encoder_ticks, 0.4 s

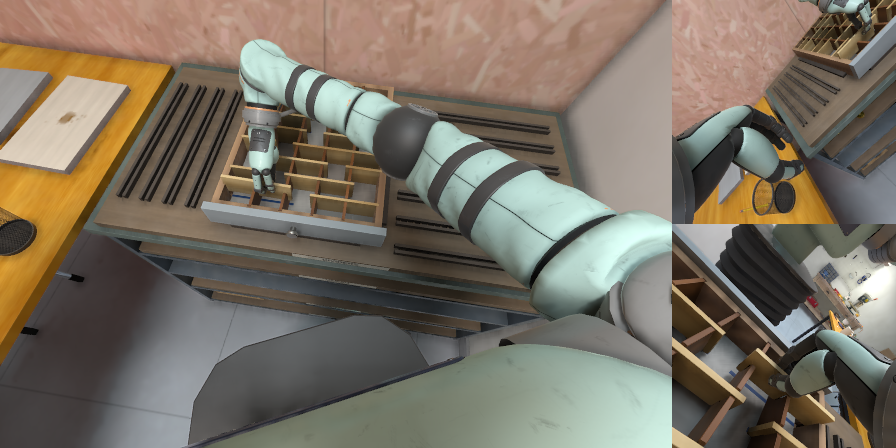R joints 75 9 -51 37 145 -133 -65, 474 1 90, -12 4 -99, -90 42 12, 1, tips 14 32 104, 19 45 106, 4 46 105. L joints 26 121 -38 123 122 -27 -3, 403 390 228, 0 -1 -100, -90 43 0, 25, tips 13 -20 104, 18 -58 105, 3 -58 105. Torso joints 242. Base. Camera 123 -17 587, 42 -15 -89, -27 -96 4
2903,2148,1472,2471,3701,534,1313,1,14,32,104,19,45,106,4,46,105,2348,3420,1610,3448,3438,1736,2014,25,13,-20,104,18,-58,105,3,-58,105,242,0,0,2048

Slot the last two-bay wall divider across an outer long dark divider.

2900,2116,1478,2400,3654,555,1248,0,16,50,97,16,34,102,4,40,102,2348,3421,1611,3448,3438,1736,2014,26,13,-20,104,18,-58,105,3,-58,105,242,0,0,2048
